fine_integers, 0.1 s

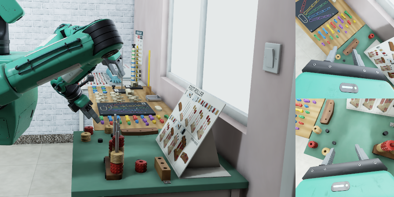R 373 133 137, 52 33 -79, 53 -85 0, 68. L 468 369 294, 40 41 -82, 71 -70 0, 51. Camera 499 -1318 523, 6 98 -20, 100 -6 3
37266,13269,13717,-27021,-7843,-9324,6774,46782,36895,29381,-25760,-10765,-8107,5068

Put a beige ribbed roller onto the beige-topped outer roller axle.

34932,17567,10524,-26523,-9150,-8718,6774,46763,36869,29375,-25760,-10761,-8112,5068
